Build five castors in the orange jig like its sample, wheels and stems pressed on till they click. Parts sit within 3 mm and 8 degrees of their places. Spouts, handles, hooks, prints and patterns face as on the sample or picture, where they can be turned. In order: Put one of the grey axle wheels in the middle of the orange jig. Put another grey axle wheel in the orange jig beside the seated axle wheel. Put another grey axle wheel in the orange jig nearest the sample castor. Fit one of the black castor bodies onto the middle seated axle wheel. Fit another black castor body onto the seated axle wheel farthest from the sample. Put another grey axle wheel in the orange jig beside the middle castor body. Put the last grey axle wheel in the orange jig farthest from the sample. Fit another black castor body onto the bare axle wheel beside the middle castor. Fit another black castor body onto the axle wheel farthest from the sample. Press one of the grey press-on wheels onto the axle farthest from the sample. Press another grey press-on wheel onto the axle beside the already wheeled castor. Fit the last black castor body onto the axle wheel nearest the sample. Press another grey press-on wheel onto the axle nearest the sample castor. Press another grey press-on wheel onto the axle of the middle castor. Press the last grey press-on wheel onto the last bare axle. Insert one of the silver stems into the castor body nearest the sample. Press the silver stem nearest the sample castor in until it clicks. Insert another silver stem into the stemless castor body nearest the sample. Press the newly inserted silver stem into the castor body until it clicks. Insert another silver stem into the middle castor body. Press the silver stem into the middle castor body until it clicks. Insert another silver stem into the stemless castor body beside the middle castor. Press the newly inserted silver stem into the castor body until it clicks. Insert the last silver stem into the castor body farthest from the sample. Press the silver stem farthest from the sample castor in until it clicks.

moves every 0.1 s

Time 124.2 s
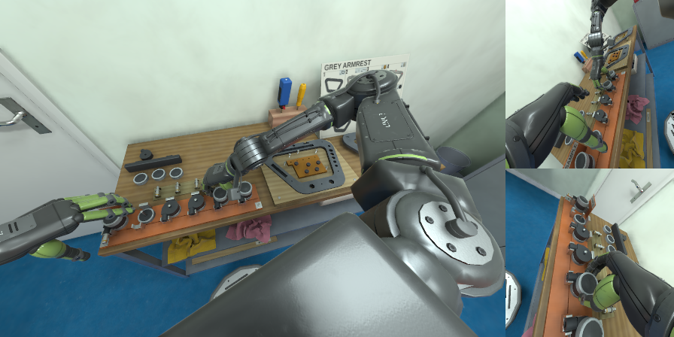C552 R471621322499600500402499518041t515518624i524573625m506575624r490543555l478542550e565548341 L423587279519595524440531426096t515512623i521394624m504394625r487393622l472396602e377554180 E470552

R503511499t505545482i498479494m500479493
hold
Rt505545483
R503510499
R503504499
R503499499t503535489i497485496m500484495
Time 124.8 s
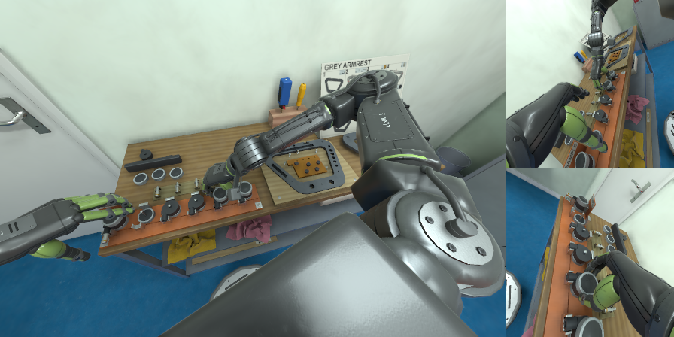C552 R472621322499600500402499518041t515518624i525573625m506575624r490543555l478542550e565548341 L423588279519595524440531426096t515512623i521394624m504394625r487393622l472396602e377554180 E470552

R502499499t501512498i499494499m500494499
Rt500499500i500501500m500501500
Rt500497500i500503500m500502500
Rt500496500i500504500m500504500
Rt500495500i499506500m500506500r500498504l500499503
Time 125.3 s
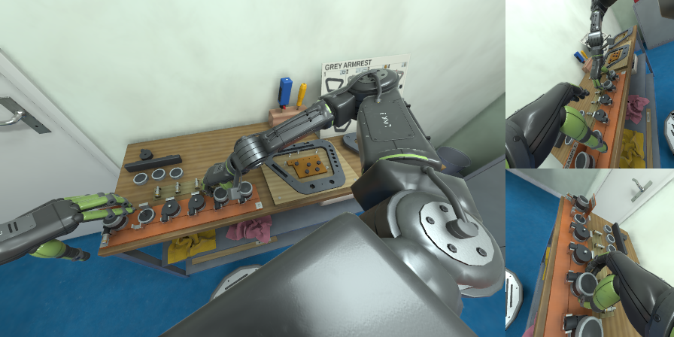C552 R472620321500600500402500518048t515515624i525577625m506578625r490543555l478542550e565548341 L423587279520595524440531426096t515512623i521394624m504394625r487393622l472396602e377554179 E470552

Rt500497500m500506501
Rt500499500i499501501m500502501r500498507l501498506
R501497500t500501500m500497500r500499504l501499503
R501491500t500502500l500500502
R501484500m500498500r500500502l500500502e501487499
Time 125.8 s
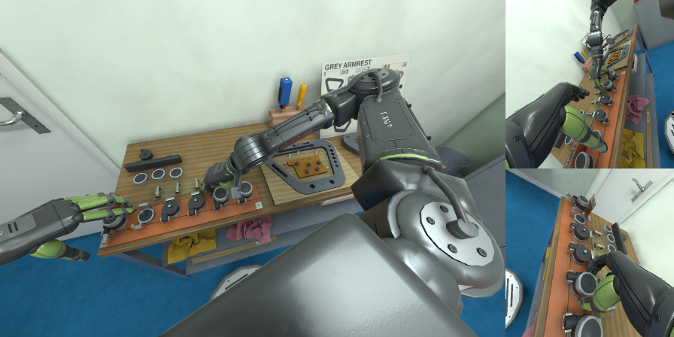C552 R472619321500600500402500518053t515513624i524580626m506580625r490541562l478540556e566547340 L423587279520595524440531426096t515512623i521394624m504394625r487393622l472396602e377554179 E470552

R501478499r500500502
R501475499r500500502
R501474500r500500502l500500502
R500475500
R501484500l501500501
